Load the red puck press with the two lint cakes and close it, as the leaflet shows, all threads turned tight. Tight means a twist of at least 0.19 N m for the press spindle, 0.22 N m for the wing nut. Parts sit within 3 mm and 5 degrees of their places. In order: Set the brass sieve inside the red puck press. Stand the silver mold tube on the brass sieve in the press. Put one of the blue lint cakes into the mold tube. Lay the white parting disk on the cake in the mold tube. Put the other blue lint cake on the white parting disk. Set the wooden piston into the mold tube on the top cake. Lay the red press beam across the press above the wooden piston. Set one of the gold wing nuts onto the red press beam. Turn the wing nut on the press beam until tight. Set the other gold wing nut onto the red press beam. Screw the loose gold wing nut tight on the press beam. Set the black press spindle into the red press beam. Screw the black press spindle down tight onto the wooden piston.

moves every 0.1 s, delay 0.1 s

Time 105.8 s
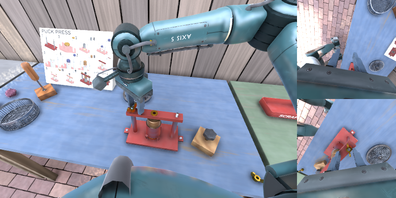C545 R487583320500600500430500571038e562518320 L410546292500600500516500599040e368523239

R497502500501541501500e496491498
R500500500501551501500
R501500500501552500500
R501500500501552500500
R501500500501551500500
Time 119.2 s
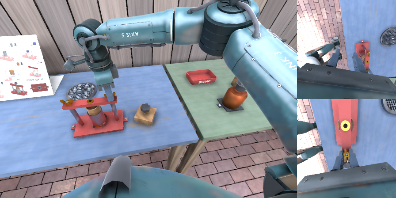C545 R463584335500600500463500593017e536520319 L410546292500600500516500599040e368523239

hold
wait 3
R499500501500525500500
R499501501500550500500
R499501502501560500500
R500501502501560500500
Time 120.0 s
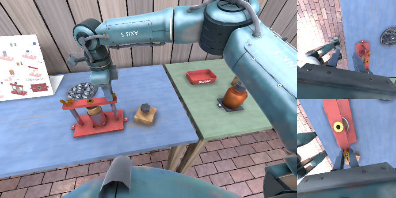C545 R463584335500600500498500600017e536519318 L410546292500600500516500599040e368523239

R500501502501561500500
R500502502502561500500
R500502502502561500500e497488495
R500502502502561500500
R501502502501562500500
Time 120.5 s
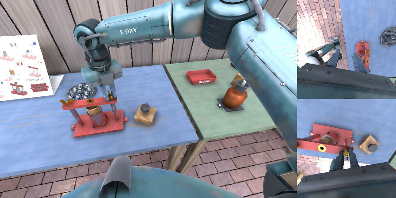C545 R463584335500600499588500547017e535515317 L410546292500600500516500599040e368523239

R501502502501557500527
R501502502501536500500
R500501501501514500500
hold
hold
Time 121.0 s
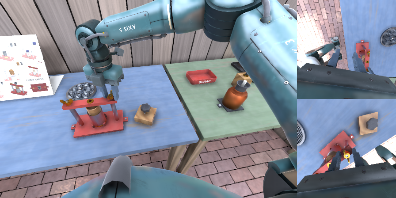C545 R464585336500600500596500471039e534511315 L410546292500600500516500599040e368523238

hold
R499499498500499500500
R491496488500493500500
R481493480500486500500
R475492484500483499500
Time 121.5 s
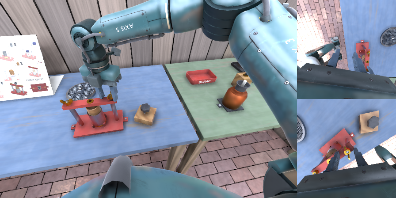C545 R461584332499600500598501478044e533510314 L410546292500600500516500599040e368523238

R475492496500483499500
R479494511499483501500
R487497522500483501500
R499500524500484500500
R508500521500484500500
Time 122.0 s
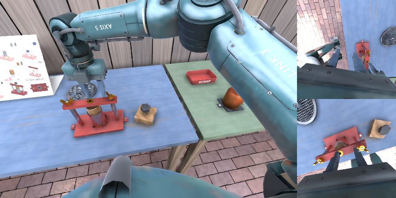C545 R451581335500600500600500509044e523515312 L410546292500600500516500599040e368523239

R518501511500483500500
R525501500500483500500
R525501486500483500500
R521501475500483500500
R512501470500483499500
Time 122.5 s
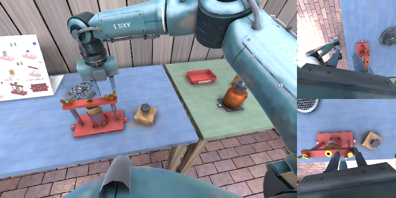C545 R461581336499600500592501539044e532514315 L410546292500600500516500599040e368523238

R501500471500484499500
R489500479499484500500
R480500487499483500500
R476500501499483500500
R477500514500483500500
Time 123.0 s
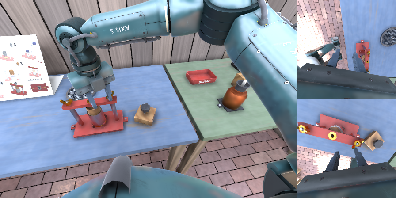C545 R458581325500600500576500565044e532513315 L410546292500600500516500599040e368523239

R487500521500483500500
R500500522500483500500
R513500517500484500500
R523500511500484500500e521495506
R530501500500483500500e531492507
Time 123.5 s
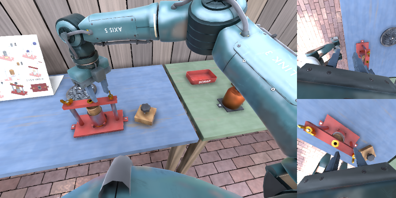C545 R456581334500600500552500585043e528518315 L410546292500600500516500599040e368523239

R533501489500483500500
R525501480500483500500
R512500475500484500500
R498501477499484499500
R488501483499483499500
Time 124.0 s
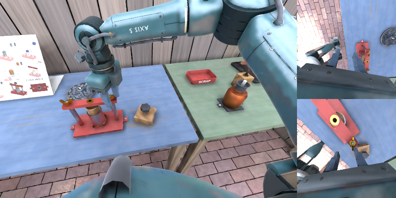C545 R467581326499600501524500597044e542514318 L410546292500600500516500599040e368523239

R478500492499483499500
R474500502500483500500
R479500513500483500500
R491500522500483500500
R505500523499484501500
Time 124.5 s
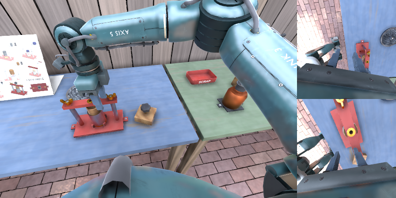C545 R458582327501600500493500600043e532517317 L410546292500600500516500599040e368523239

R517500520500484501500
R528500514500483500500
R533500506500483500500
R530501495500484500500
R521501484500484499500
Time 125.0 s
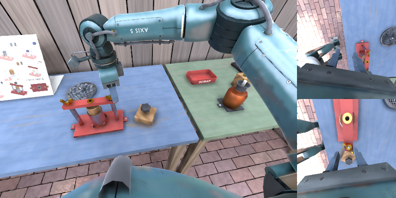C545 R469582334499600500463500593044e541519319 L410546292500600500516500599040e368523239

R506501479500483499500
R494500479500483499500e494495498
R483500483499483500500
R478500490499483500500
R478500503500483500500
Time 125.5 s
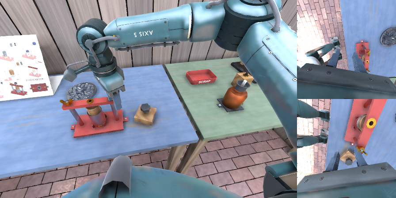C545 R468582324500600500436500577044e544518320 L410546292500600500516500599040e368523239

R482500517500483500500
R494500527500484500500
R507500531500483500500
R518500525500483501500
R522500517500485500500
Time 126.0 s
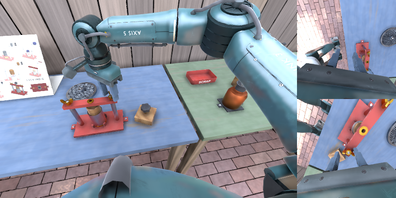C545 R465582335500600500415500553044e538521319 L410546292500600500516500599040e368523239

R515500507500491500500
R506500502
hold
hold
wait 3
R501500499
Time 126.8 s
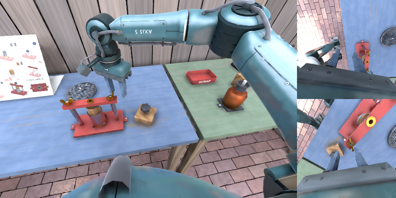C545 R470582338500600500410500544044e544522321 L410546292500600500516500599040e368523239

hold
hold
R492502496
R485504493500499500494
R483506493
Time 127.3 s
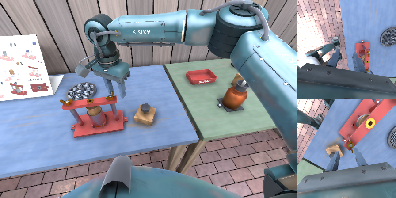C545 R468583337500600500410500543044e542522321 L410546292500600500516500599040e368523239

R486507495500504500467
R492505497500522500500
R497502499501541500500
R500500500501550500500
R501500500501551500500
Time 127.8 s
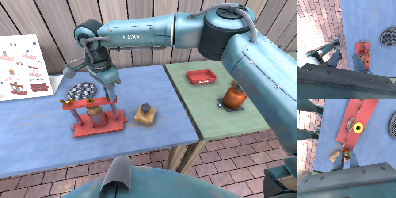C545 R464585335500600500434500575016e537523320 L410546292500600500516500599040e368523239

R501500500501552500500e498492498
R500500500501552501500
R500500500501543501504
R501500500501534500500
R501500500500529500500
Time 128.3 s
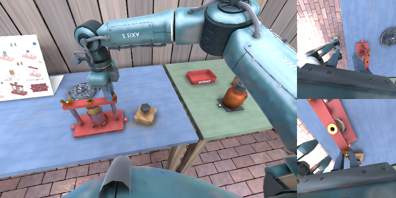C545 R463585335500600500513500599016e536520319 L410546292500600500516500599040e368523239

R500500500500527500500
R500500500500518500500
hold
hold
hold
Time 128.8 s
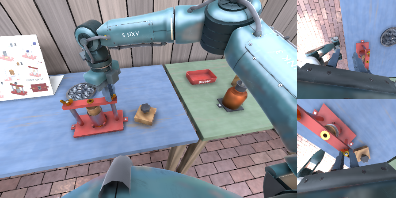C545 R464585335500600499542501591017e536519318 L410546292500600500516500599040e368523239

R500500500501502500517
hold
hold
R500500500500500500500
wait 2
R500496500
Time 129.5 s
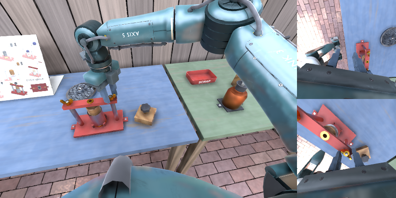C545 R464585335500600500543500590034e536519318 L410546292500600500516500599040e368523239

R500488500
R502478501500497500500
R507469501500493500500
R515475502500485500528
R525492504500474500500e524495503
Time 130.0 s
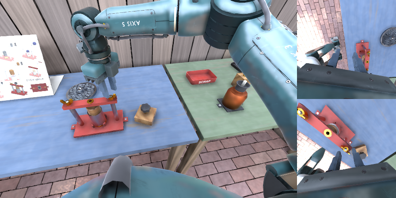C545 R465577335500600500539500592034e538515318 L410546292500600500516500599040e368523239

R531511506499467500500e530505506
R533523507499465499500e531512507
R533529507499464499500
R533529507499464500500
R532529506500465500500
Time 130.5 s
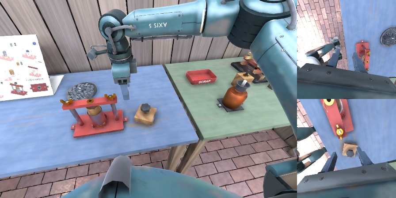C545 R480582338500600500483500598062e553518320 L410546292500600500516500599040e368523239

R531527506500467500500
R525522505499473500500
R517515503499481500500
R510509501500489500500
hold
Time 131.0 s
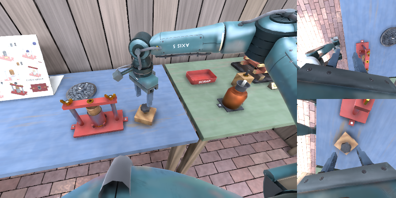C545 R494594341499600500435500576062e566526321 L410546292500600500516500599040e368523238

R501501501
hold
hold
R499508500
R499516500500500499500
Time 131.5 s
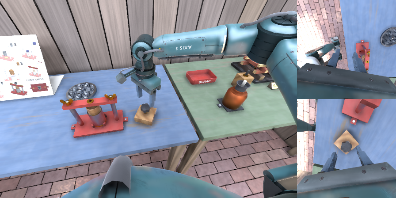C545 R496595341499600500432500574062e567526321 L410546292500600500516500599040e368523239

R500522499
R500523500
R500521500e498506501
R500516500e497505501
R500508500
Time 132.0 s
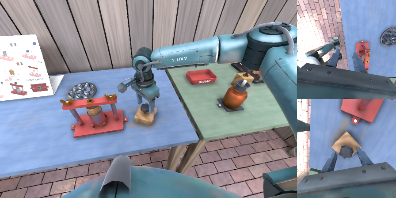C545 R495606341500600500432500574062e566531322 L410546292500600500516500599040e368523239

R500503500
hold
R500500500500500500471
hold
hold
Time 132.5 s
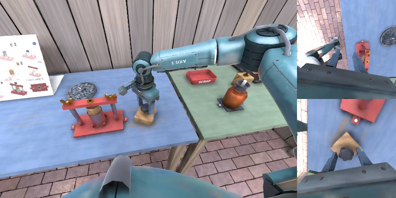C545 R495608341500600500432500574055e565532322 L410546292500600500516500599040e368523239

hold
hold
hold
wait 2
R500492500
R500481500500499500500
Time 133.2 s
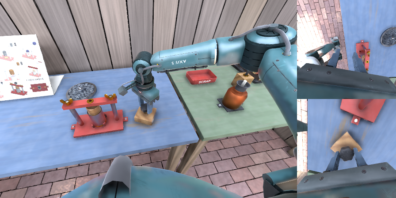C545 R495608341500600500432500574042e565532322 L410546292500600500516500599040e368523239

R498467501500498500500
R495456503500496500500
R487454508500490500500
R477456512499483500500
R467462517499476500500
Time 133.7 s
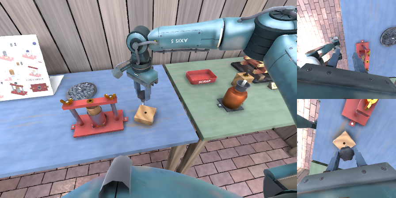C545 R492588343500600500425500566042e564524321 L410546292500600500516500599040e368523239

R461467519500471500500
R458473515500467500500
R457476509500464501500
R456480499501461501500
R457484490501461500500
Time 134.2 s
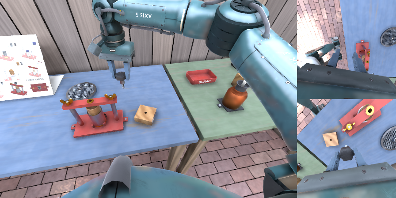C545 R471572350500600499401500514042e541521320 L410546292500600500516500599040e368523239

R460489481500462500500
R461492474500462500500
R465495469500464500500
R469498468500468500500e476497488
R478499475500476500500e485495490
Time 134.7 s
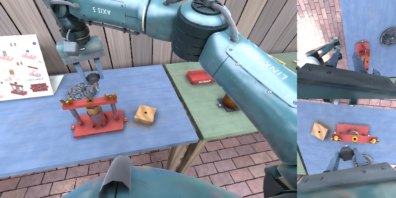C545 R450568338500600500415500448042e522520313 L410546292500600500516500599040e368523239

R486500483500484500500e491498494
R494500491
hold
R500500500500500500500
hold
hold
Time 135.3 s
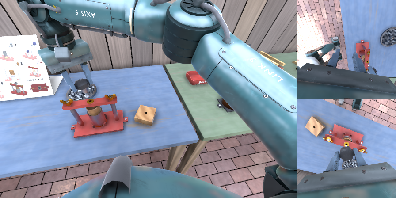C545 R445568331500600500427500432042e517519310 L410546292500600500516500599040e368523238

R500502501
R500504501
R500505501
R500505501
R500505501
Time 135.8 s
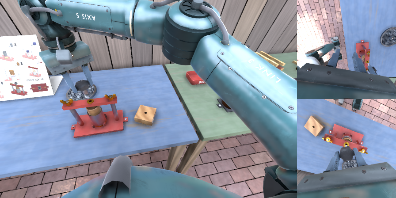C545 R445570331500600500427500432042e517520311 L410546292500600500516500599040e368523238

R500505500
R500505500
R500505500
R499505500
R499505500
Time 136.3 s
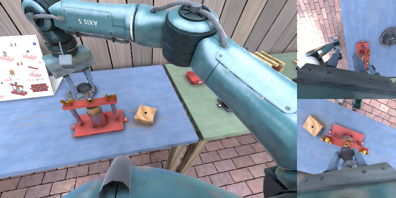C545 R445572332500600500427500432042e517522311 L410546292500600500516500599040e368523238

R500505500
R500505500
R500505500
R500505500
R500505500
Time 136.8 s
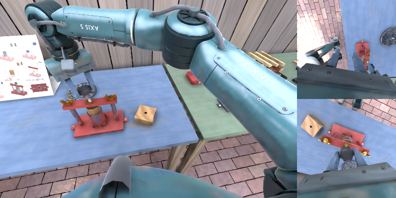C545 R445575332500600500427500432042e517523312 L410546292500600500516500599040e368523238

R500505501
R500505501
R500505500500500501500
R500500500500500500500
hold
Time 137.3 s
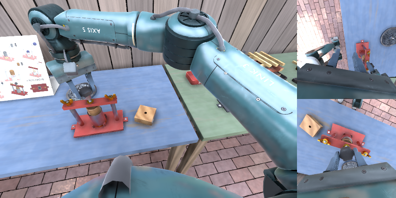C545 R445577332499600500426500432043e517524312 L410546292500600500516500599040e368523239

hold
hold
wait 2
R499499501500523500500
R499500501501547500500
R499500501501557500500
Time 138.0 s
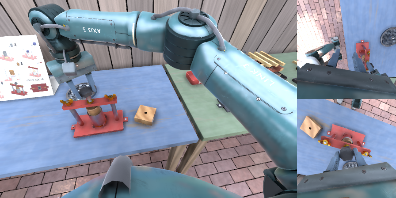C545 R445577332500600500419500441042e517524312 L410546292500600500516500599040e368523239

R500500501501558500500
R500501501502559500500
R500501501502559500500
R500501501502558500500
R500501501501558500500
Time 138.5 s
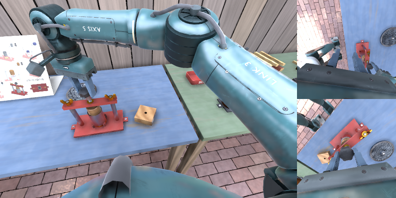C545 R445577332500600499409500541042e518522312 L410546292500600500516500599040e368523239

R500501500502558500500
R500501500502558500500
R500501500502557500500
R500501500502558500500
R500502500502558500500e500491497
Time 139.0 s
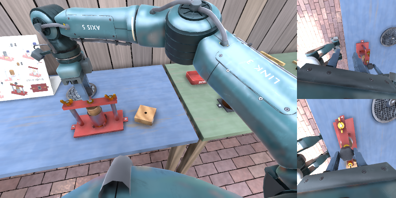C545 R445577331500600499491501600042e518520311 L410546292500600500516500599040e368523239

R500502500502557500500
R500502500502557499500
R500502500502558499500
R500502500502558499500
R499502500502559498500
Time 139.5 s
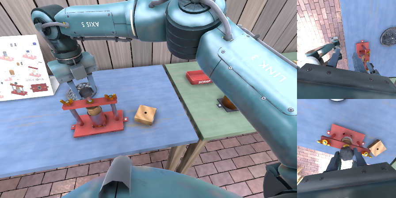C545 R445577331499600498582502558042e518517310 L410546292500600500516500599040e368523239

R499502500502558498500
R499502500501550498511
R500502500501511498500
R500501500501468498500
R501500500500446499500
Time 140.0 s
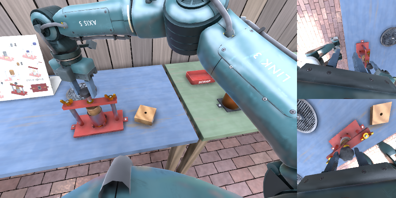C545 R445577331499600500598501482053e517515309 L410546292500600500516500599040e368523239

R501499500499443499500
R501500500499442499500
R500500500499442500500
R501500501499442500500
R501500501500441500500e501502502
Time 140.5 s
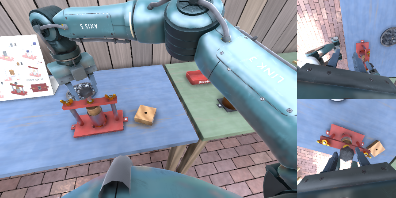C545 R445577331500600500567500574053e517518310 L410546292500600500516500599040e368523239

R500500501500441500500
R500500501499442500500
R500500501499442500500
R500500501500442500500
R499500500500442499500
